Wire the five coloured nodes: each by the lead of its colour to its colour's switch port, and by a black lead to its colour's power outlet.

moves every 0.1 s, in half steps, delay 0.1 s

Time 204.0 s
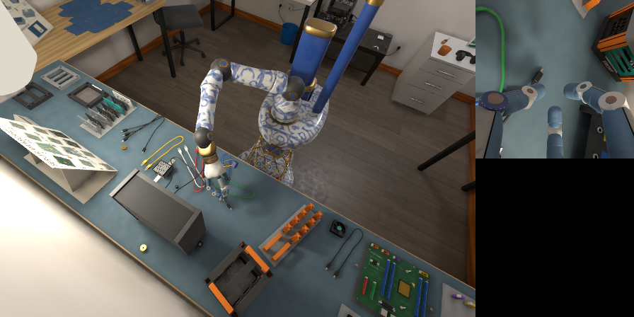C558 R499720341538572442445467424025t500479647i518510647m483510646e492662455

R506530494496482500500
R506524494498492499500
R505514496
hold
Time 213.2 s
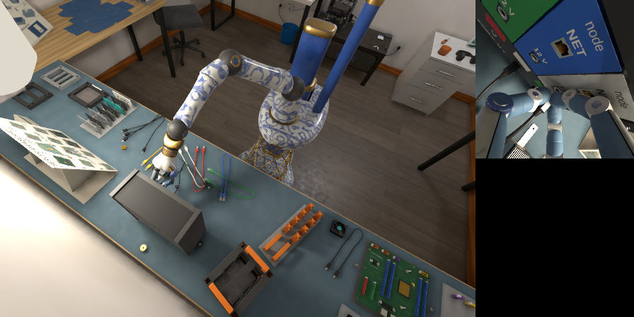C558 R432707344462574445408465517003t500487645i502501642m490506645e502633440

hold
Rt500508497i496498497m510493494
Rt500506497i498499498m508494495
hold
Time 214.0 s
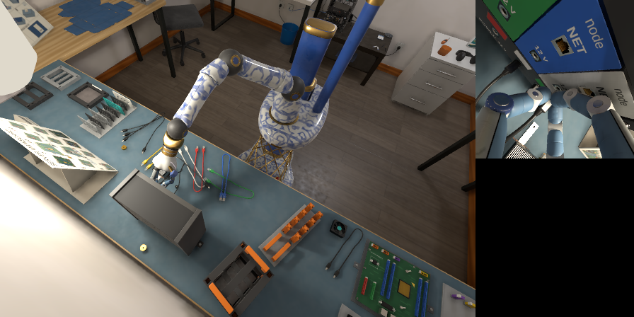C558 R432707345462575445408466517004t500486645i503502642m490506645e502633440

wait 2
R501500498
R500500496
R500500496
R500500496
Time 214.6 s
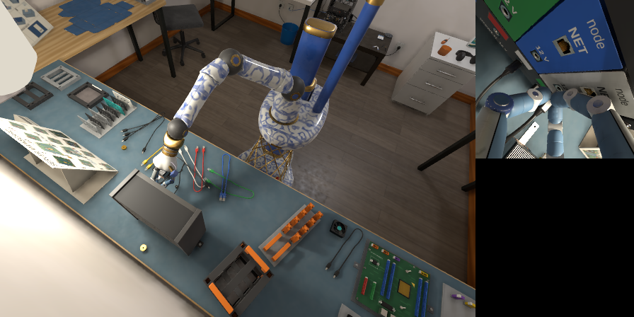C558 R433707344462575445408466517004t500486645i503502642m490506645e502633439

R501498498
hold
Ri497498498m507493495
Rt501506497
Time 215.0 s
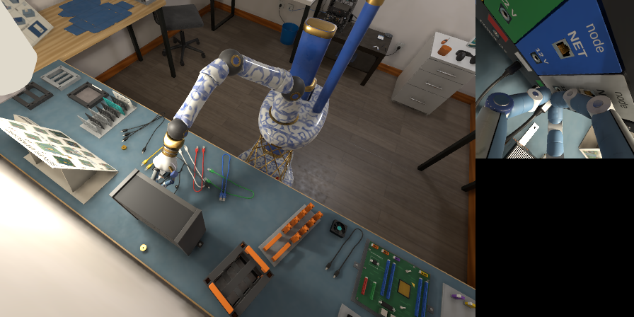C558 R433707344462575445408466517003t500486645i503502642m490506645e502633439

hold
Rt501507497i497499498
hold
R501500498
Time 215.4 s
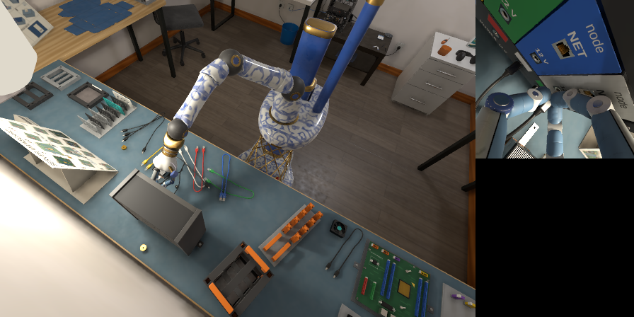C558 R433707344462575445408466517003t500486645i503501642m490506645e502633439

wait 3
R499500497
R498500496
R496500495t501507497i497498498m509493495
R497500493t501508496i495497497m511492494
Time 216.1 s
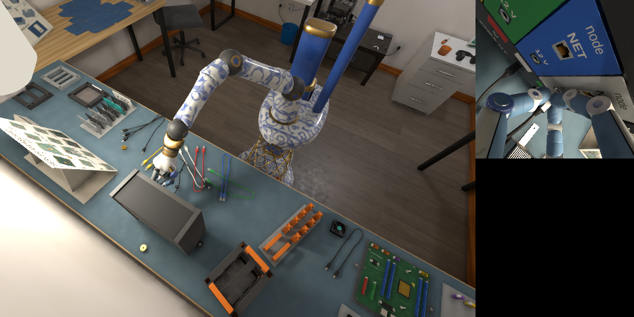C558 R433707344462575445408466517003t500486646i502501641m489506645e502633439

R495500492t501510495i495497496m512492492
R495500492t501511495i494497496m513491492
Rt501511495m513492492
Rt501511495
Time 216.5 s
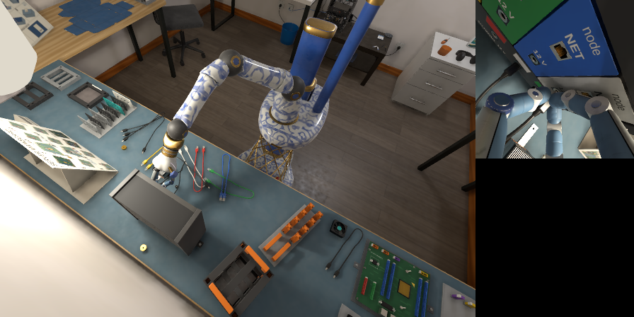C558 R432707343462575445408466517002t500486646i501500642m489505645e502633439

hold
hold
R503494502
R509484515
R520470533
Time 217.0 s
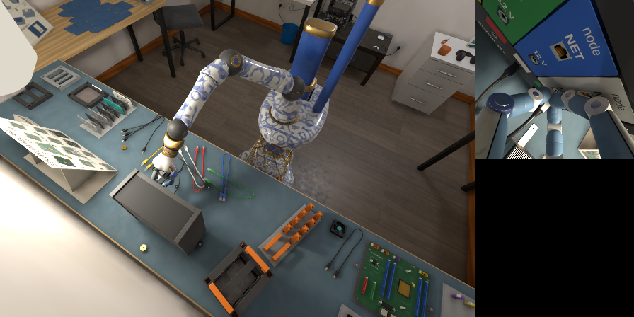C558 R433706344462574445408466517003t500487646i502501642m490506645e503631440

R534462549500498500500t501506497i498499498m507493496
R548458563500494500500t501507496i497498497m508493495
R561460568500488500500t501508496i495497496m510492494e529454586
R576484563500476500500t501510495i493496495m512491492e518480598
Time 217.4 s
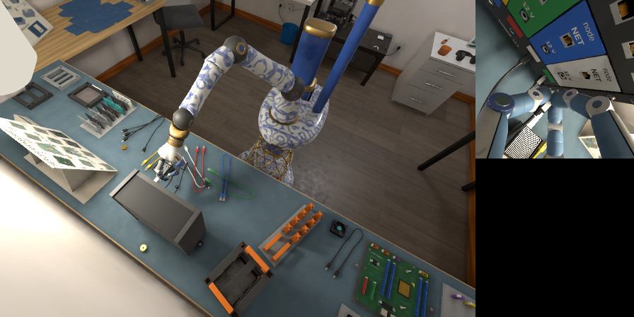C558 R441699355463574444407465515003t500487645i502502642m490506645e509620453

R587510549498464499500t501510495e500510599
R588532528498456499500t501510495
R583540511498454499500t501510495
R572546493497454498500
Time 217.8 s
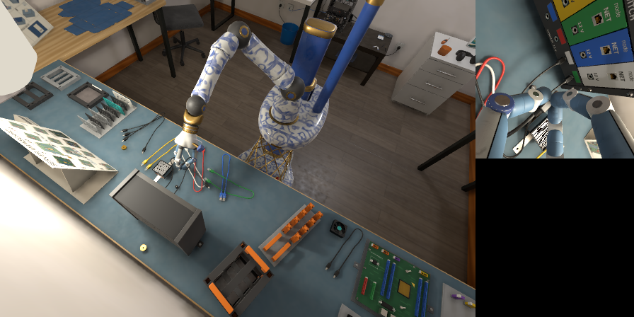C558 R459702363478574436407465491003t500487645i502502642m490506645e508625470

R565550479496454500500
R555552463496452500500
R550552453497454498500t501508496i495497496m509492494
R543554444498456499500t501506497i497498498m507493496
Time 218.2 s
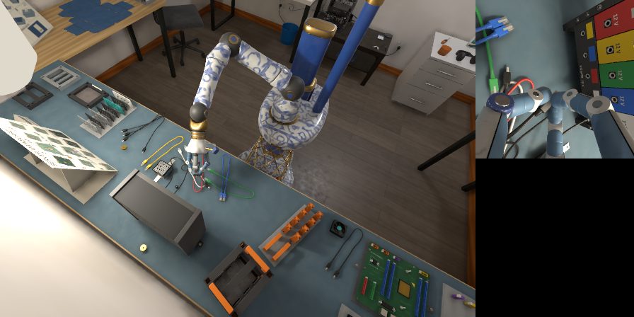C558 R472711359498573431413465465003t500487645i502502642m490506645e501639473

R538556439498456499500t501506497
R532556440498460499500t501507496i496498497
R525554447498468499500t501507497e482580442
R518546459498476499500t501507496m508493495e490564452
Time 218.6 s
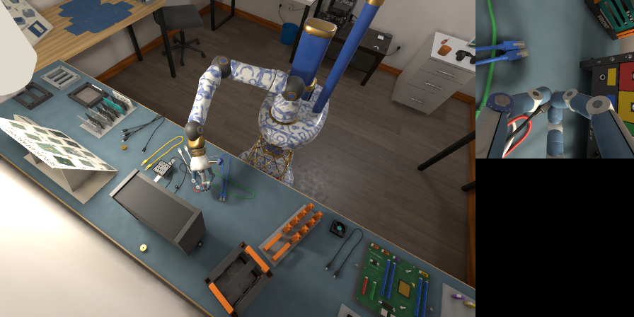C558 R481724345523572434430465438003t500487645i502502642m490506645e492663460

R512540470498484499500t501507497m507493496e495546462
R506534483500492500500t501507497e494532475
R502526492500496500500t501507497e498524487
R499512497t501507497
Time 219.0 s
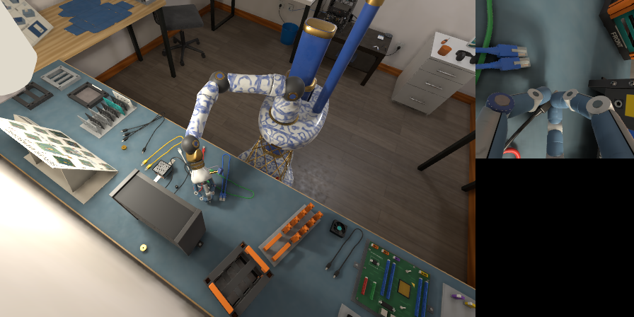C558 R484732340530571436436465431003t500487646i503502642m489506646e491671454

Rt501507497i496499498
Rt501507497
R502500501t501507497
Rt501505497i497499498m505495496
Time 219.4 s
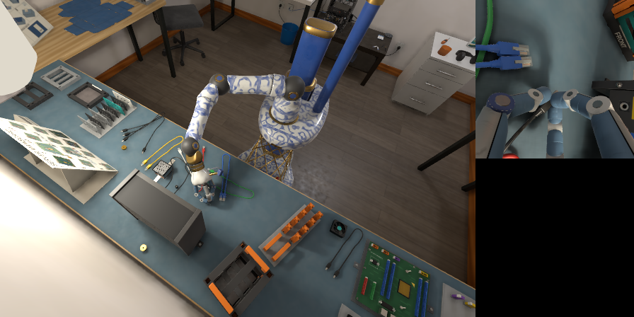C558 R483733339531571436437465431003t500487646i502502642m489507646e491672454

R500496500t500502499i499500499m502498499
R498492499t500499500i501500500m499500500
Rt500499500i501501500m499500500
R500496500t500498500i502501500m498501500
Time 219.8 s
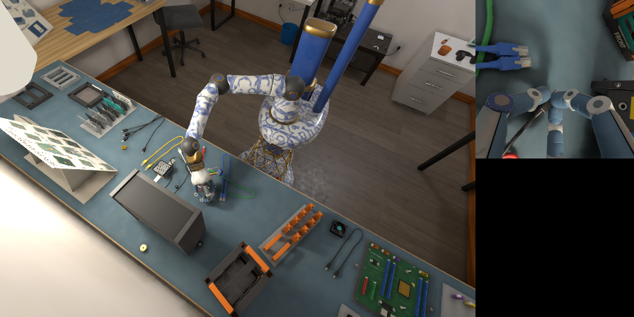C558 R483732339531571436437465431006t500485646i503502642m488507646e491671454

Rt500498500i503502500m498501500
Rt500494500i508504502m495503500
Rt500489500i515509503m490505500
Rt500488501i518510504m488506501
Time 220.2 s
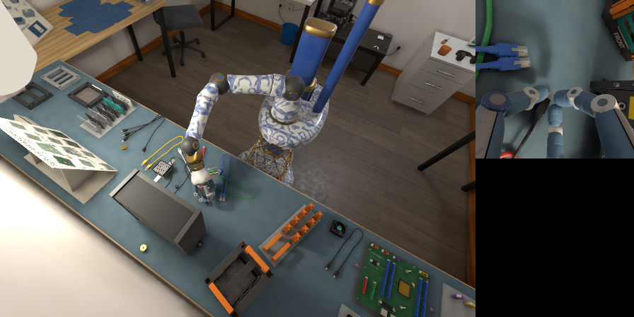C558 R483732339531571436437465431020t500478646i511507643m483510646e491671454

Ri514508503
Rt500496500
Ri504502501
R499496502
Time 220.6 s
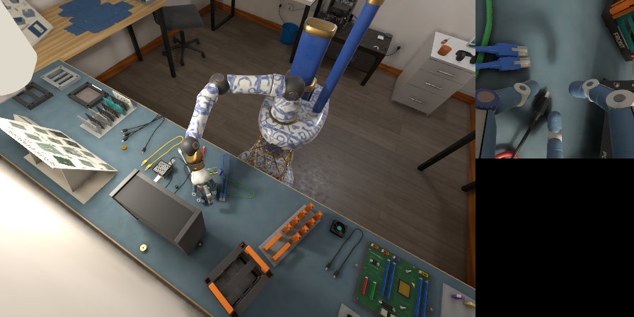C558 R483732339531571436437465431042t500470646i524514646m475515647e491671454

R493480515i502501500
R487464525
R488460528
R492468521
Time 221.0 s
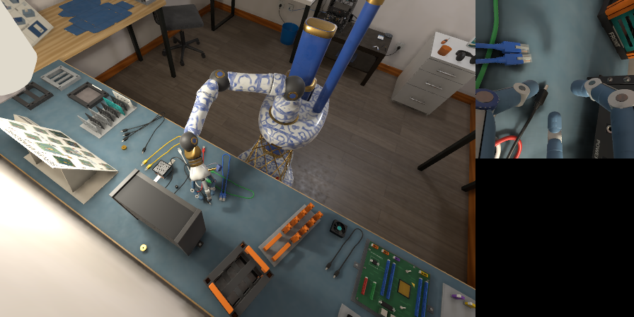C558 R482727343530571436437465431044t500470646i526515646m474515647e492669457

R495480511
hold
hold
Rt500502500i498499500m503499500
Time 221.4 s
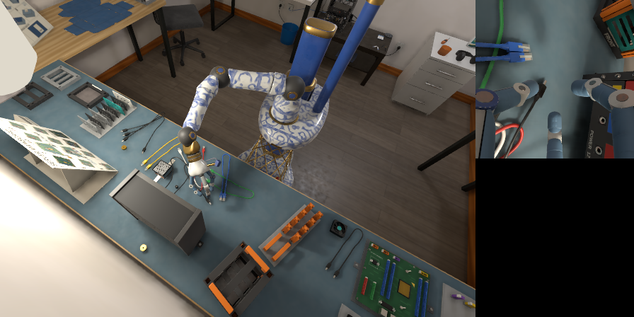C558 R481724345531571436437465431044t500470646i526515646m474515647e492666459

Rt500504500i493496500m505497500
Rt500504500i495497500
Rt500504500i496498500m505497500
Rt500504500i496498500m504498500
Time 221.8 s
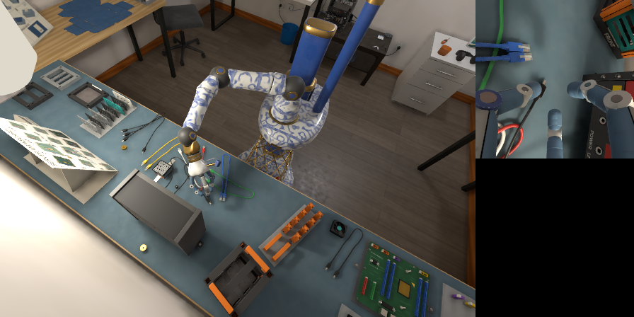C558 R481724345531571436437465431033t500475646i521512646m479512647e492666459

Rt500504500
Rt500501500i498499499m503498499
Rt500505498i493496497m509495496
Rt500501500i499499500m502499499
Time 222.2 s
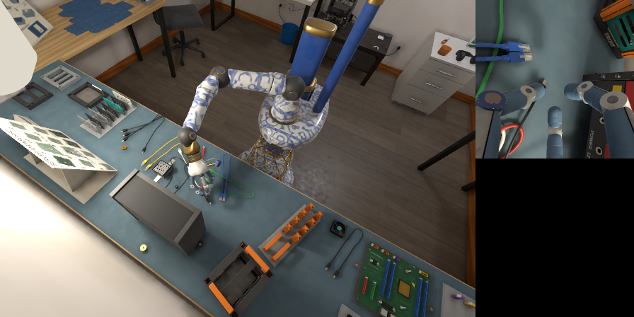C558 R481724345531571436437465431024t500479646i517510645m484509646e492666459

Rt500505499i494496498m506497498
Rt500508497i490494495m509495495
Rt500499501i503502501m496502502
Rm492504503
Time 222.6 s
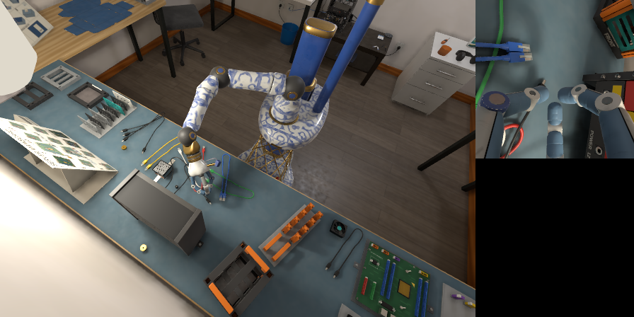C558 R481724345531571436437465431010t500485644i510506643m491506643e492666459

hold
hold
hold
R493500503498488499500
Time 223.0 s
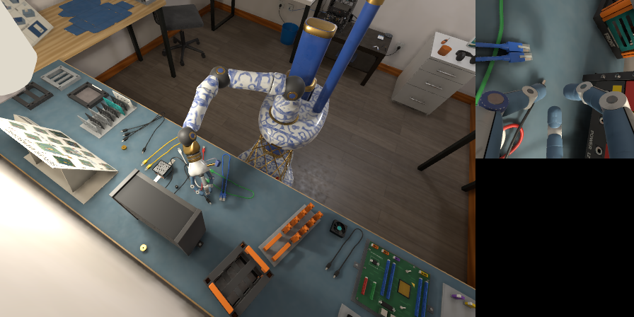C558 R481724345531571436437465431025t500480647i518510646m482510646e492666459

R485502505496478500500
R479506504496468500500
R477508503494462499500
R484510500495468497500
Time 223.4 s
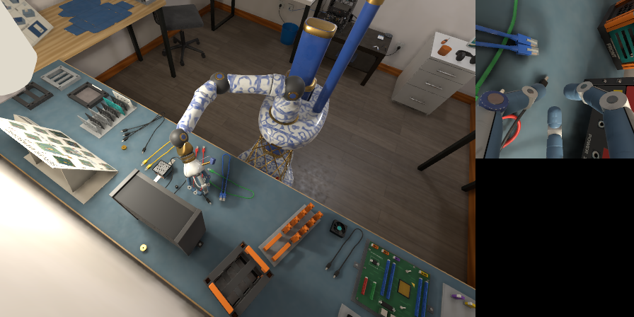C558 R477725346544568442452463420025t500480647i518510646m482510646e491673451

R492512498497478498500
R498508499
R500502500500496500500
hold
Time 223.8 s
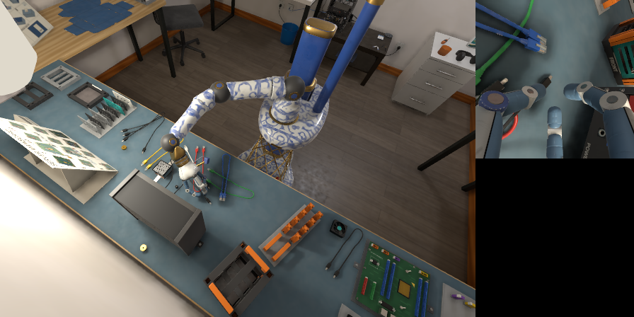C558 R476726346551567446460462416025t500480647i518510646m482510646e492676445

hold
R506506494505502503500
R513512489507504507500
R519518484510506511500e499492502
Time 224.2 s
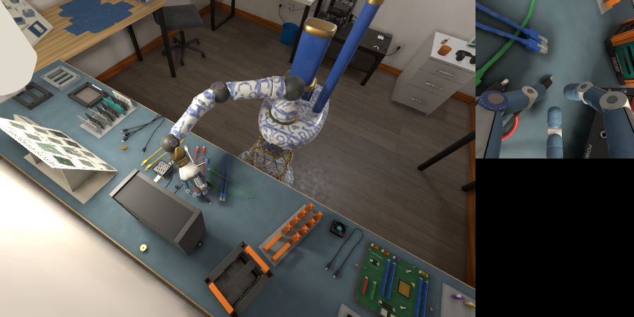C558 R478728345549569447460464415025t500480647i518510646m482510646e492675445

R520524482513508513500
R520528482513506510500
R518528485509504508500
R511526490506502506500
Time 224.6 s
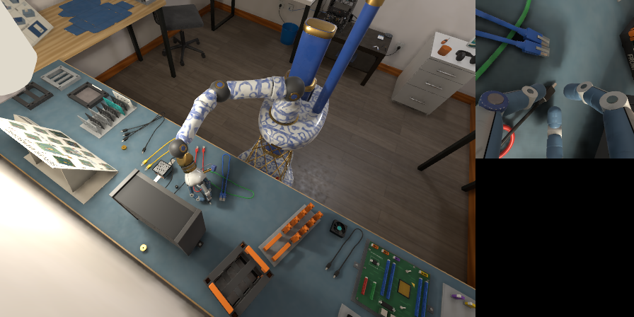C558 R481733342542577451459468414025t500480647i518510646m482510646e492673444

R505520496
R501512498
hold
Rt500498501
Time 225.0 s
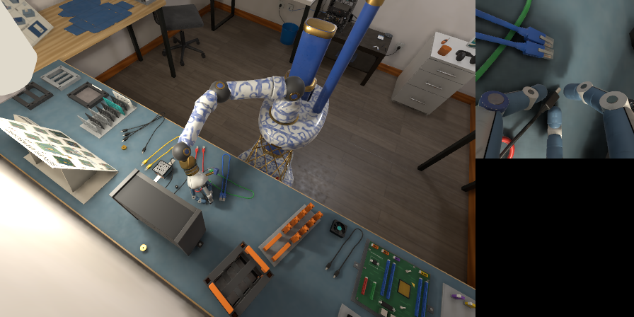C558 R482736341540578452460469414024t500481646i518510646m482510646e492673443

R499506497500502500500
Rt500497502m500500501
hold
Rt500500501i499499500m501499500
Rt500504501i497498501m504497500
hold
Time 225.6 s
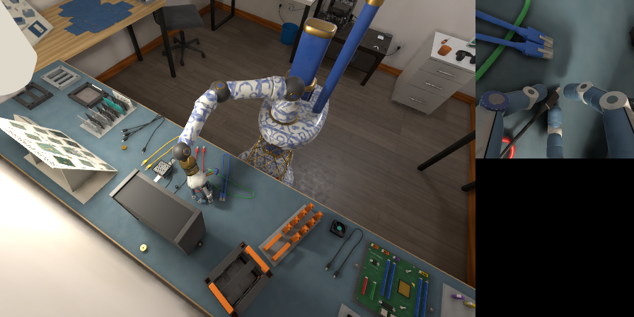C558 R482735341540578452459469414023t500481646i517510646m483510647e492673443

Rt500504500i496498500m504498500
Rt500503500i495497500m504498500
Rt500502499i496498498m504498498
Rt500506497i491495495m509494495
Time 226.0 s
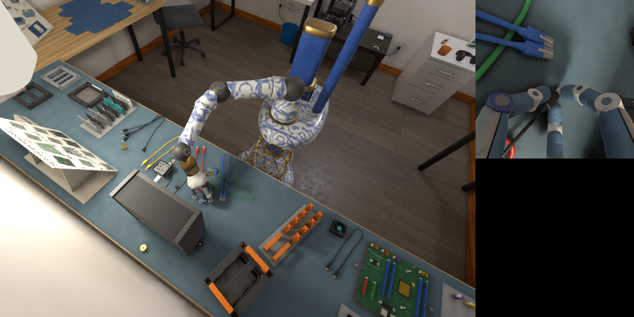C558 R482736341540578452459469414013t500486646i513507647m487508647e492673443

Rt500511494i487492491m514490490
R500502500t500511494i488493492
Rt500511495i493496496m513489491
Ri495497497
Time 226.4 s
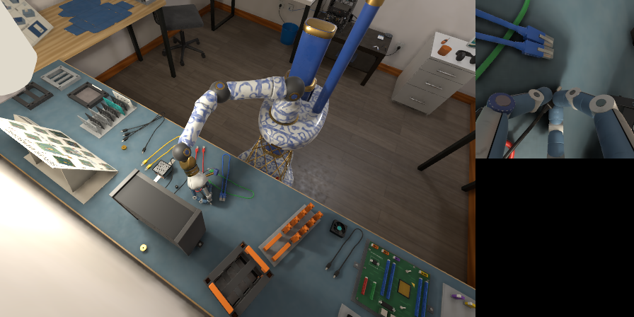C558 R482736341540578452459469414005t500488645i505503641m490508645e492673443

Ri496497498m513488491
hold
R500498500
R496488502
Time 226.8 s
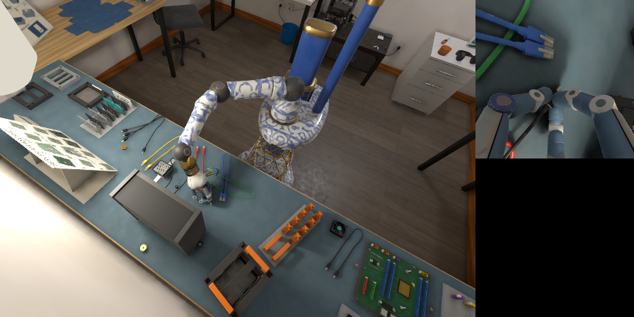C558 R482736341540578452459468415005t500488645i504503641m490508646e492673443

R491474506500502500500t500509495i498498499m510488492
R481454512498510499500t500507497i501500501m507489495
R473440514498516499500
R466428514498526496500m508489494e500462538
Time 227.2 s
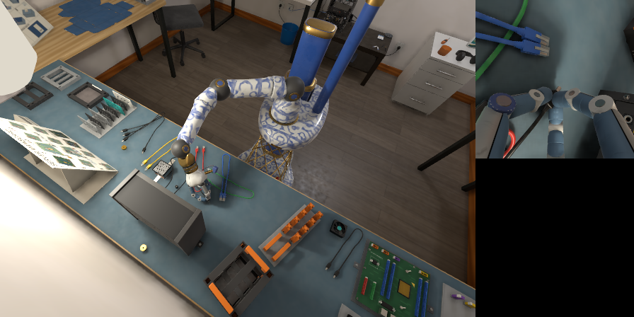C558 R480731342539578450456468416005t500488646i504503642m489508646e492670445

R458420514496534495500t500508496e502458546
R453420516495540497500e503458549
R451428515495542497500e508452547
R450438512495544497500e510454541
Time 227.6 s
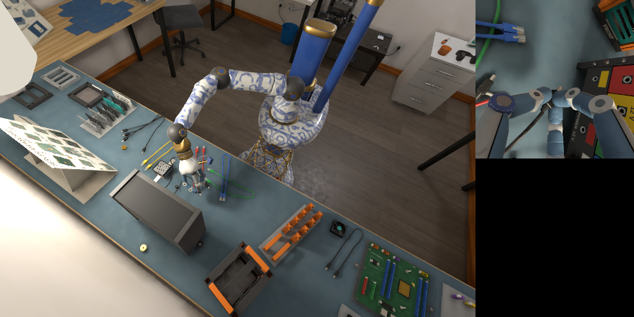C558 R470713345525576439435467432005t500487646i505503642m489507646e493658456

R452446513494544499500m508488493e512452538
R453458511494546499500
R453468511494546499500
R452478510493544500500t500509495m509488493
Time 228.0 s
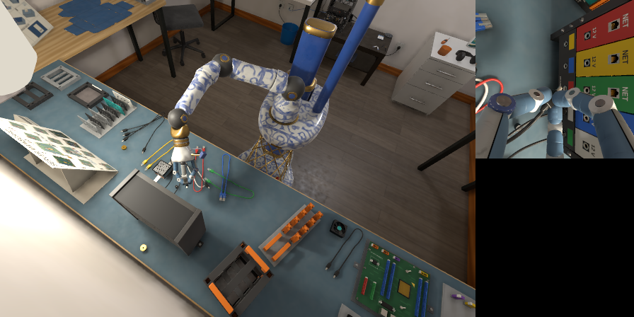C558 R459703348505573431416466458006t500487646i505503642m488507646e495648462

R452488510493544500500i501501500m508488493
R453498508494544501500
R454506507494546501500t500510495i500501500m509488493
R456514503494544501500t500511494i495497497m511488492
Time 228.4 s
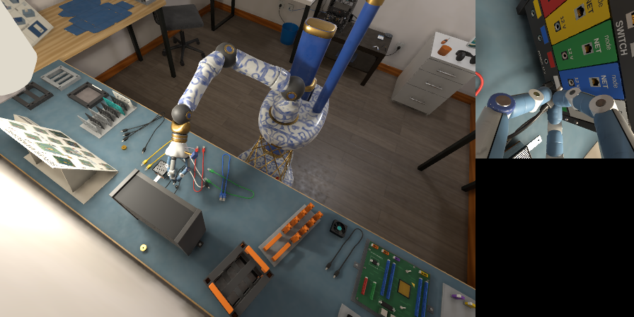C558 R448701350482569430407464489006t500487646i506503642m488507646e500637461

R455522501496542502500t500512494i493496496m512487491
R458526496496534502500i495497497m512486491
R465524492498528503500m512485490
R475520492499518502500
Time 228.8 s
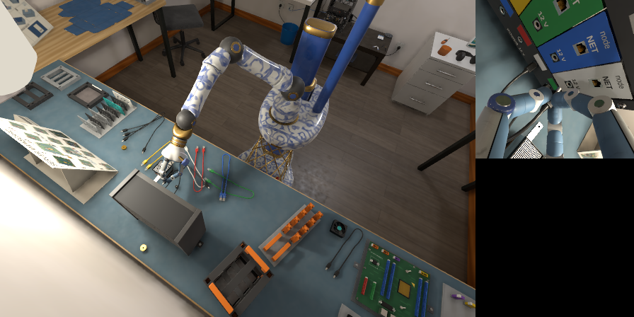C558 R439705350462566435408463516004t500487646i503502641m488507646e504627448

R483514490501510503500
R491510492t500511495i500500501m510487492
Rt500509496i503501502m508489494
hold
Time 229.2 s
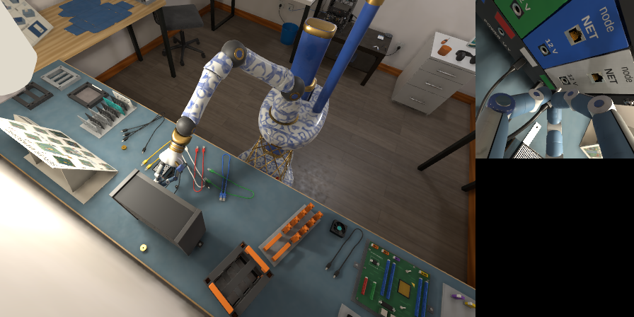C558 R435708348457565438410462522004t500487646i503502641m488506646e505627443

hold
Rt500510495i498499499m509490494
Rt500506497i501501501m506494496
hold
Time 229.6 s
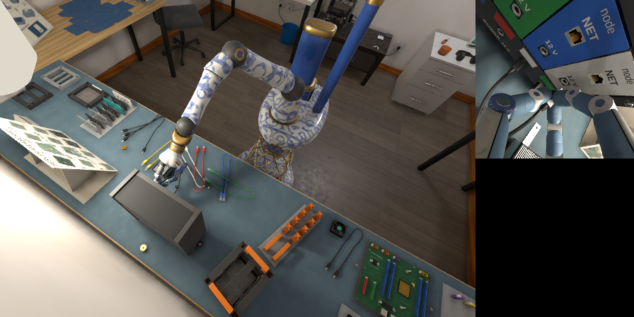C558 R435708348457565438410462522006t500487646i505503642m488506646e505627442

Rt500507496m507492495
Rt500506497m506493496
hold
hold
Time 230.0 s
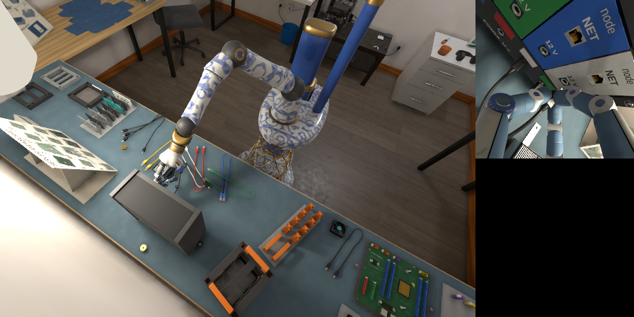C558 R435708348457565438410462522007t500487646i506503643m488507646e505627442

hold
R496500495507496497500
R493498489511492493500e475538518
R493496489511492493500e476540513
